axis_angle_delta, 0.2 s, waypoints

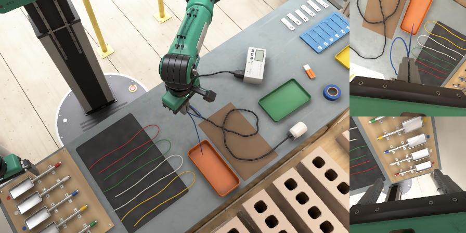R 487 -296 253, 0 0 -100, 0 -100 0, 110. L 531 233 283, 8 3 -100, 39 -92 0, 2. Base. Camera 947 32 1252, -38 16 -91, 46 89 -4

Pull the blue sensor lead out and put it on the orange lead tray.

right position: 0.0 0.0 0.0; rotation: -0.46 -0.89 -0.02 0.1
left position: 0.5 2.6 0.1; rotation: -0.04 -0.02 1.00 8.0; gripper: 0.0
base: 0.0 0.0 0.0
